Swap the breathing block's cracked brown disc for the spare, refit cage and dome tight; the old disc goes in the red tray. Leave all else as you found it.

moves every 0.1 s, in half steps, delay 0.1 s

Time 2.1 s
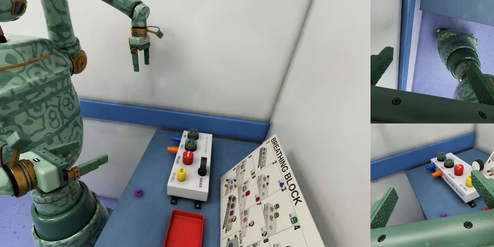C533 R441586342553523582585490448110e361623293 L453564463501600500480500402110e400485418

hold
L508500499
L524504495499498498500
L548508492499494498500
L575512489499492498496e554516507
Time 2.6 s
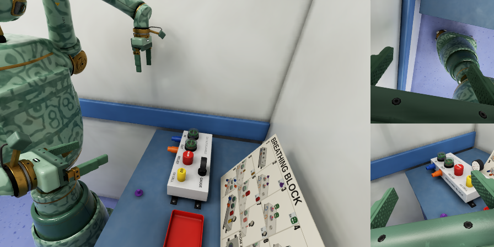C533 R441586342553523582585490448110e361623293 L458565462501600500482500402110e405487418

R500498500 L592516484497492497500e563520513
L598518482496494495500e565524514
L598520482497496493500e565528514
L598522482497498493496e563532515
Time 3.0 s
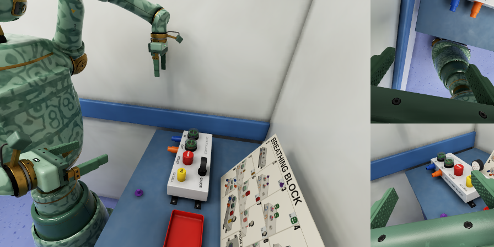C533 R441586342553523582585490448110e361623293 L479569458504600498486498401106e419492421

L599524480497498493500e563538515
L597526478497498493500e560542516
L596528476497500493500e558546517
L595532475496500491495e558552512
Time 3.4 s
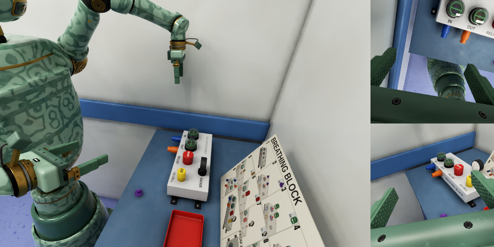C533 R441586342553523582585490448110e361623293 L501575454508600496487497401102e433502425

L593534473496498491500e559566499
L591538470496498491497e559576497
L587544465496500491500e553578504
L583548464496500489496e547580506
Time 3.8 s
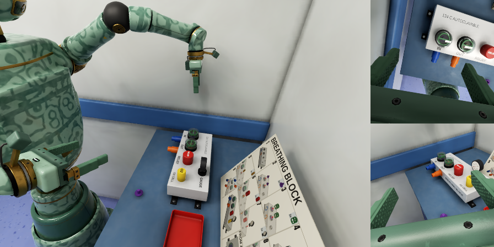C533 R441586342553523582585490448110e361623293 L521583447513599493488495401094e446518426

L576554458496500489500e538580505
L566560454496498489496
R498500501 L556566449496498489500
L540568448496498489500
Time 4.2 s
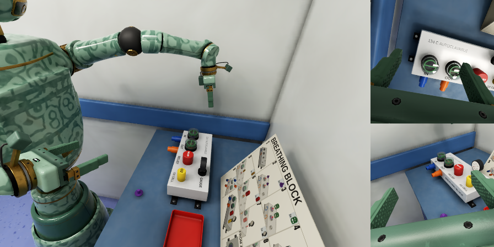C533 R441586342553523582585490448110e361623293 L535597437520598491488493401086e454535428

L524560457496498489500
L512542470
L504522483499500496500
hold
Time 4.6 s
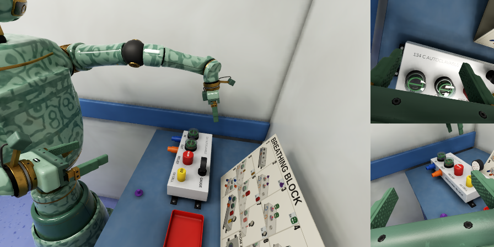C533 R441586342553523582585490448110e361623293 L539607430524596489488492401086e455542426

hold
hold
hold
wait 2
Le498514490
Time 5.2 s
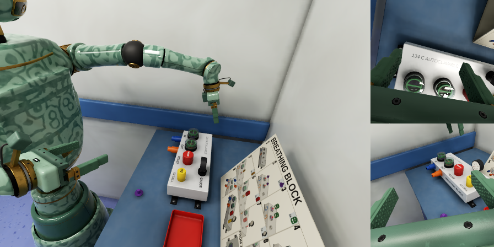C533 R441586342553523582585490448110e361623293 L539607430525596489488492401086e455541426

Le495524482
Le495530482
L501498502e497530486
Re500500500 L500498500499500498500e498530488
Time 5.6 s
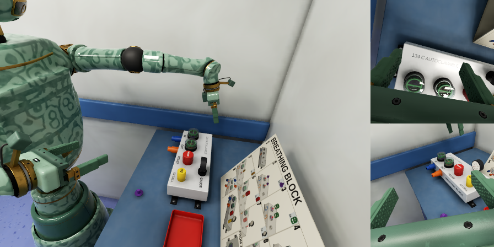C533 R441586342553523582585490448110e361624293 L539607430525596489488492401086e454547422

Le498536488
L500496500e498534494
Le500534500
Le501532504
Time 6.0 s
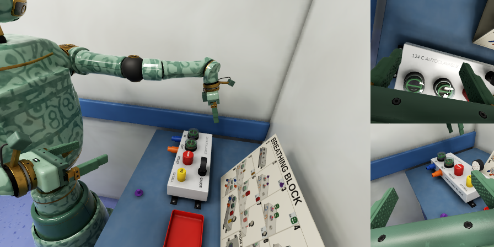C533 R441586342553523582585490448110e361623293 L539607430525596489488492401086e454555421

L500498500e500534504
L500498500e498532507
Le501534513
L500498500e501532515
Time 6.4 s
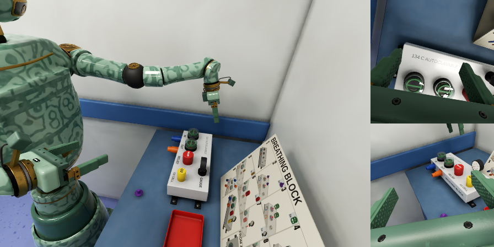C533 R441586342553523582585490448110e361623293 L539607429525596489488492401086e454562423

L500498500499502498500e501534515
Le501532519
Le502528523
hold
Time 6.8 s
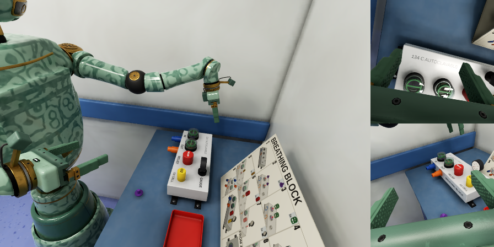C533 R441586342553523582585490448110e361623293 L539607429525596489488492401086e455569427

Le501510508
hold
hold
hold
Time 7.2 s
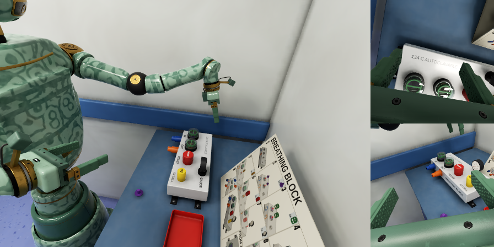C533 R441586342553523582585490448110e361623293 L539607430525596489488492401086e455570428

R498498501
R498494507501498497500
R497484516503492492500e509496495
R497472527505486485500e512492487
R495462536508482482500e518490485
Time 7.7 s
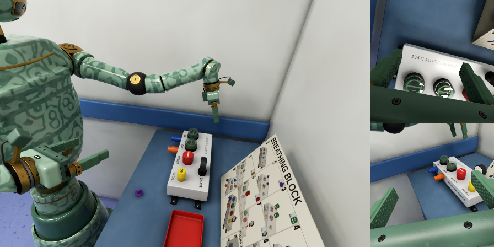C533 R441582346549518585587486453110e363622292 L539607430525596489488492401086e455570428

R489454545511478479500e523488483
R486444552516476475500e526484479
R484436553522474473500e530482478
R481430552527474475500e533476475
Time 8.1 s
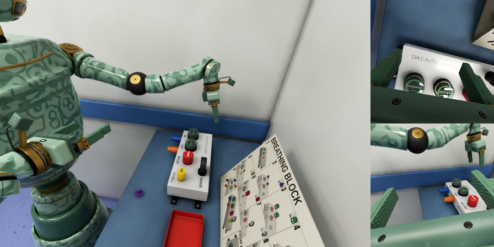C533 R438570357535499594591474466110e369619287 L539607430525596489488492401086e455570428

R481430546529478480500e534472472
R487432539531482486500e534468472
R498436533533486492500e535464469
R512446525534494500500e533460468
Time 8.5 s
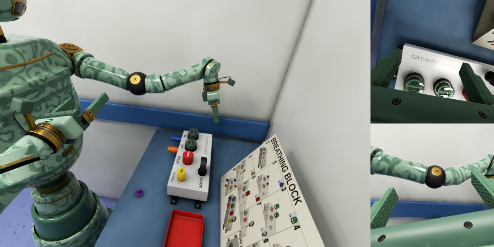C533 R436556366520474594592471472110e377611280 L539607430525596489488492401086e455570428

R532462516531502509500e528458468
R550482509525512521500e527454469
R568504504517520528500e522452468
R583530494508528533500e518450470
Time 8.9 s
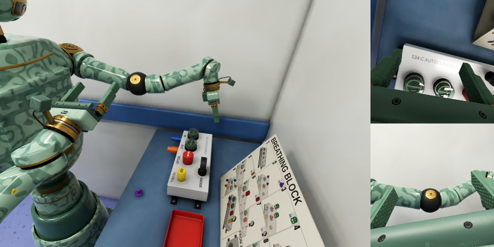C533 R447552368532461586592490461110e383601274 L539607430525596489488492401086e455570428

R591558485498536539500e514450469
R593588473487540544500e509450469
R586608461478542545500e506448470
R573624449470542546500e501450474
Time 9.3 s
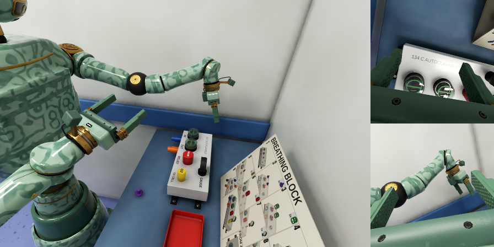C533 R467570363565483574576512436110e386591267 L539607430525596489488492401086e455570428

R557630436467540542500e498454477
R538632426462536542500e496456478
R521626421462532542500e497460480
R505614423464526539500e495464482
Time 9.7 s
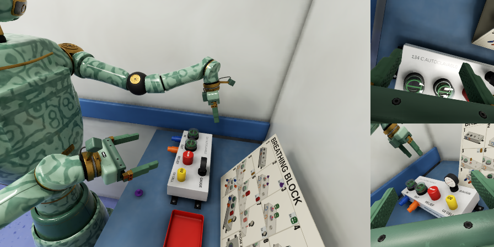C533 R476599347581524553551512415110e385582263 L539607430525596489488492401086e455570428

R494598427468522534500
R486580435471518530500
R484564446475512524500
R487544460483508517500
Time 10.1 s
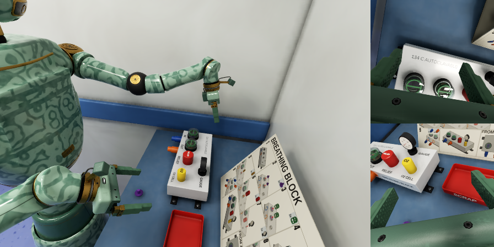C533 R473617332579552534538502408110e383577260 L539607430525596489488492401086e455570428

R491524476492506512500
R494510489
R499502498498500501500
hold
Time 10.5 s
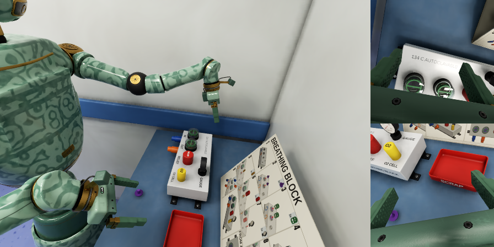C533 R472621329576557530536500407110e383576260 L539607430525596489488492401086e455570428

hold
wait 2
R498496501
hold
R498498501
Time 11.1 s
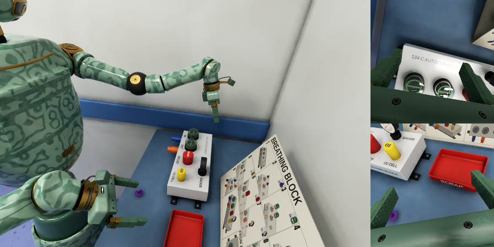C533 R472621329577557530536500407110e383576260 L539607430525596489488492401086e455570428

hold
hold
L499500496504510499500
L496504495505526496500
L493508492511546494500
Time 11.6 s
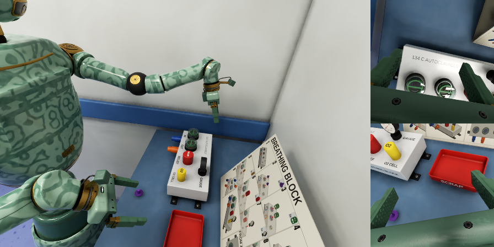C533 R472621329577557530536500407110e383576260 L539607429525596488478494403086e455571427

L491510488514564491500
L491512486515574490500
L487512488517576489500
L487512488517580487500
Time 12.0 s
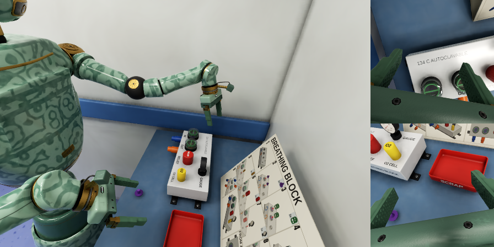C533 R472621329577557530536500407110e383576260 L537610426525596486432507427086e453575425

L485512489517580487500
L485512489518580487500e491526499
L485512489518578487500e490528502
L486510490518578487500
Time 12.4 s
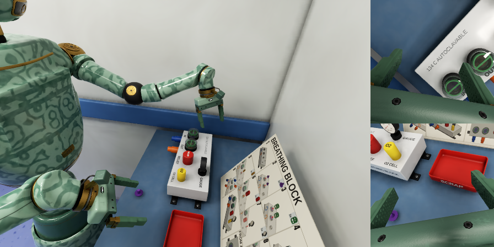C533 R472621329577557530536500407110e383576260 L534613424525595483404522481086e451581424

L486510490518578487500
L486510490518578487500
L484510491518578487500
L484508491519578488500
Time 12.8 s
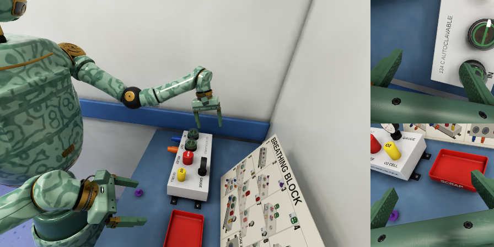C533 R472621329577557530536500407110e383576260 L531615421524595481414530541086e449585424

L484508491519578488500
L484508491517578489500e495520515
L484508491517578489500
L485508493519580488500
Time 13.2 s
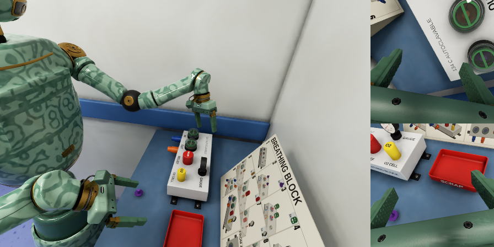C533 R472621329577557530536500407110e383576260 L527617420521596481456526586086e448589426

L482508492519580488500
L482508492517580489500
L483506494518578491500
L482506492518580491500e501512525
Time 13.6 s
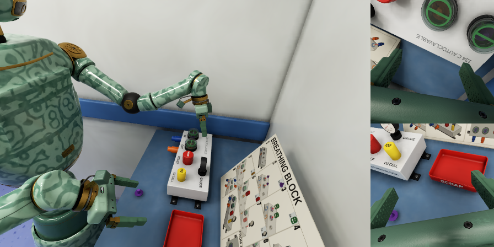C533 R472621329577557530536500407110e383576260 L524619418518597483515514598086e447593429

L483506494517580494500
L483506494517578494500
L483504494515578494500
L481502494516580496500
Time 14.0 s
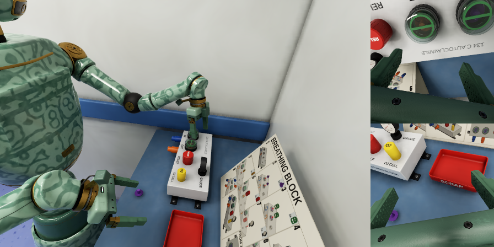C533 R472621329577557530536500407110e383576260 L520620416513598487569500572086e447595435

L481504494516580498500
L481504494515580499500
L481502496513580501500
L481502496513580501500
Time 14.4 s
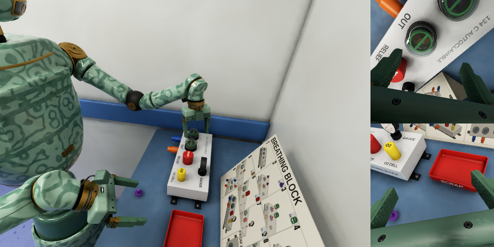C533 R472621329577557530536500407110e383576260 L516621415507599492598494518086e448594440

L481500494512580504500
L481500496510578505500
L484500497508572505500
L489500498506552504500
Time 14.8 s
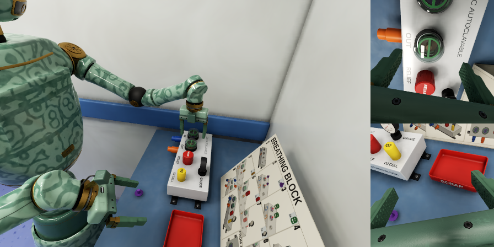C533 R472621329577557530536500407110e383576260 L512622414501600498591498460086e450591445

L491500499505534502500
L496498500503516501500
L498498501
hold
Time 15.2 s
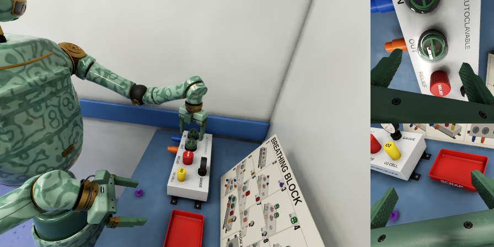C533 R472621329577557530536500407110e383576260 L511622414500600500584500446086e451590446

hold
L500508500500508500496
L501520502500516500489
L501530502500522500500
L501536502500526500495
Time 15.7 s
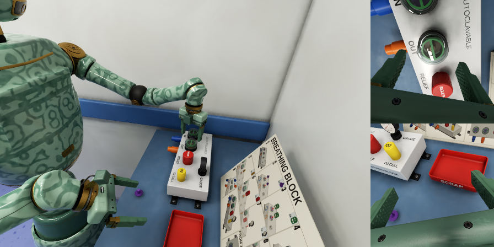C533 R472621329577557530536500407110e383576260 L511625414500600500579500439075e450592446

L501538504500528500500
L501536504500530500496
L501530502499526498500
L500524500497518499500
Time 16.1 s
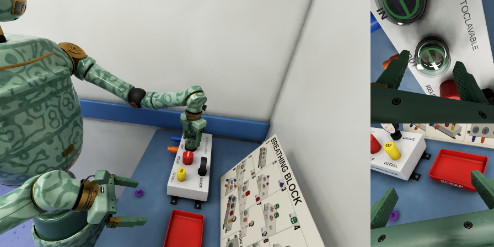C533 R472621329577557530536500407110e383576260 L512633415499600500564501423066e448595445

L498512501500510500500
L498504501
hold
L500498500500498500460
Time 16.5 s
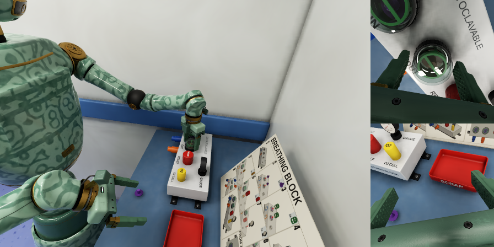C533 R472621329577557530536500407110e383576260 L512636415500600500559500419066e448596445

L500498500500500500460
L498498501500500500460
L500498500500500500490
L500498500500500500490
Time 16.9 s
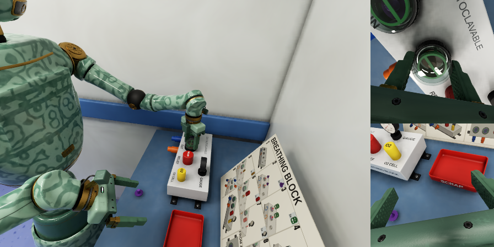C533 R472621329577557530536500407110e383576260 L512636415500600500559500419053e448596445

L500498500500500500490
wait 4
L500498500500472500500
L500498500500438500500
L500498500498412501500e496508489
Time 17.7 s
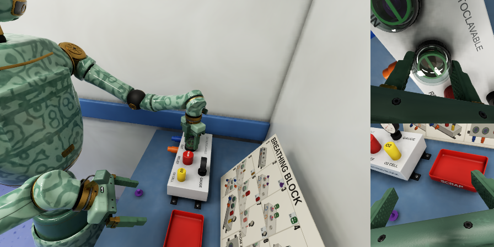C533 R472621329577557530536500407110e383576260 L512636415500600500570500429053e447596443

L500498500498396501500
L500498500498392501500
L501498502497392499500
L501498502497390499500
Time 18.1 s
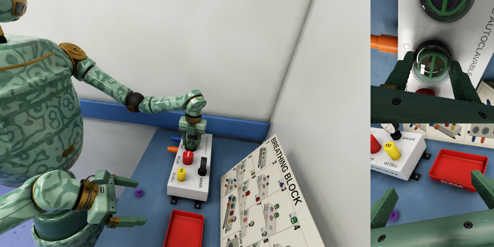C533 R472621329577557530536500407110e383576260 L512636415500600500600500498053e446598439

L501498502498392501500
L501498502497390499500
L501498502497392499500e493500477
L501498502498390501500
